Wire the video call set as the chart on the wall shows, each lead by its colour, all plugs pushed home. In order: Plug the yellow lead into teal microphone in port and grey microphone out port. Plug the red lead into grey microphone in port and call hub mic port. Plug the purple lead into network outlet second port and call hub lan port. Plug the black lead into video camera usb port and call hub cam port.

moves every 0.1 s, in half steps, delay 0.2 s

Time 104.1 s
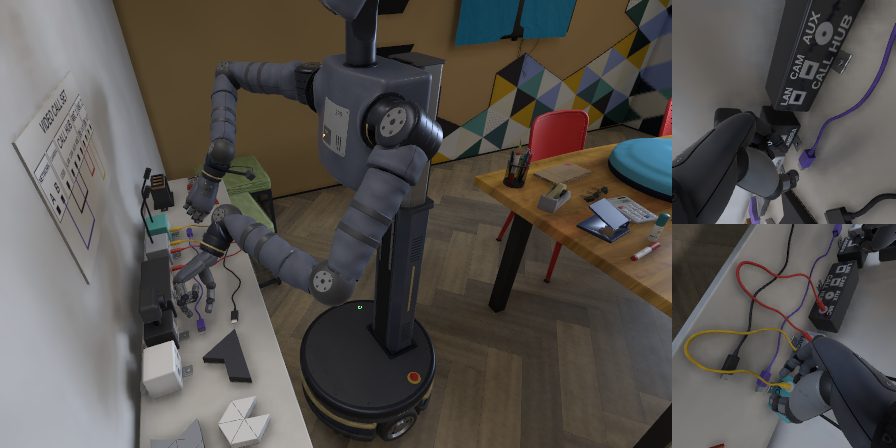C535 R390658494443575533496537407014t515526624i515567626m507544575r490540566l478539559e412575570 L416668402516582445596500528015t515474624i515432625m506456574r490460566l478461560e497632386

L500520500
L500510500
L500504500
hold
hold
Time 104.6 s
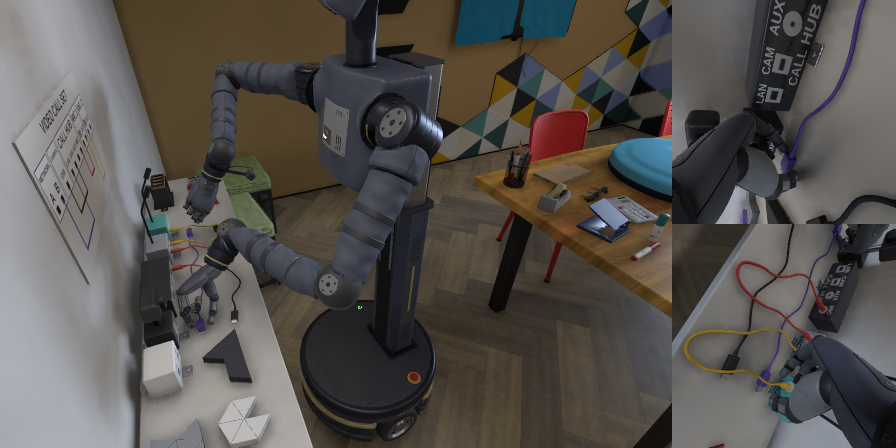C535 R390658494443575533496537407014t515526624i515567626m507544575r490540566l478539559e412575570 L416674401514582444597500524015t514474624i515433625m506456574r490460566l478461560e498633387

Lt501496500i500504500
hold
Lt501495500
Lt501495500i501505500
Li501505500
Lt501496500i501505500
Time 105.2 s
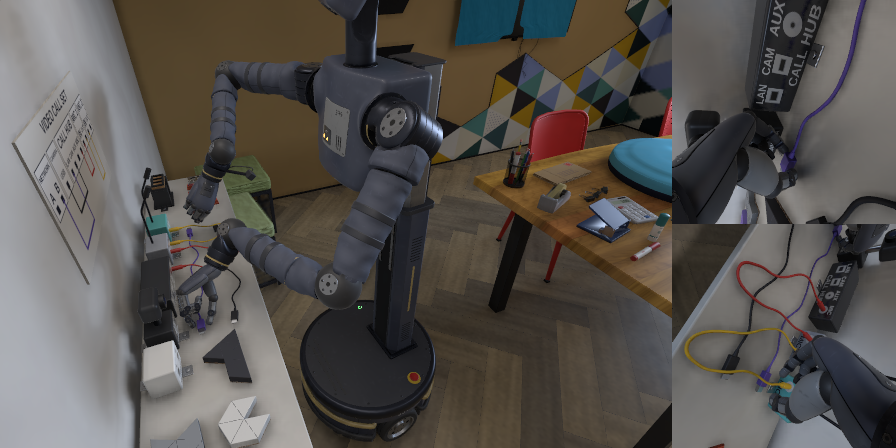C535 R390658494443575533496537407014t515526624i515567626m507544575r490540566l478539559e412575570 L415674401513582444597501524010t514471624i515435625m506456574r490460566l478461560e498633387

Lt501496500i501507500
Lt501496500i501507499
Lt501500500i501504499
Lt501492497i502511496m500500499r500500499l500499499
Lt502485495i503517494m500500497r500500497l501500497
